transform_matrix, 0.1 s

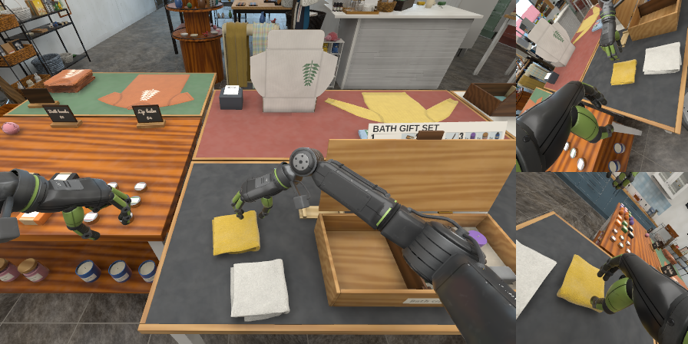R 508 20 103, 1 14 -99, 0 99 14, 40, tips 15 19 125, 23 74 125, 6 74 125, -10 40 66, -22 39 59. L 385 305 228, 0 -1 -100, -71 70 -1, 41, tips 15 -19 124, 24 -75 126, 7 -74 125, -10 -40 66, -21 -39 60. Base. Head 0 43. Camera 106 2 638, 73 0 -68, 0 -100 0
right matrix: -1.000 0.004 0.006 0.508 0.004 0.990 0.138 0.020 -0.005 0.138 -0.990 0.103; gripper: 0.040; thumb: 0.015 0.019 0.125; index: 0.023 0.074 0.125; middle: 0.006 0.074 0.125; ring: -0.010 0.040 0.066; little: -0.022 0.039 0.059
left matrix: -0.701 -0.713 0.005 0.385 -0.713 0.701 -0.007 0.305 0.002 -0.009 -1.000 0.228; gripper: 0.041; thumb: 0.015 -0.019 0.124; index: 0.024 -0.075 0.126; middle: 0.007 -0.074 0.125; ring: -0.010 -0.040 0.066; little: -0.021 -0.039 0.060
base: 0.000 0.000 0.000
head: 0.000 0.750

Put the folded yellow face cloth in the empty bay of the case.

right matrix: -1.000 0.004 0.006 0.507 0.005 0.990 0.138 0.019 -0.005 0.138 -0.990 0.103; thumb: 0.015 0.020 0.125; middle: 0.006 0.075 0.125
left matrix: -0.701 -0.713 0.005 0.385 -0.713 0.701 -0.007 0.305 0.002 -0.008 -1.000 0.227; gripper: 0.040; middle: 0.007 -0.075 0.125; ring: -0.010 -0.040 0.065
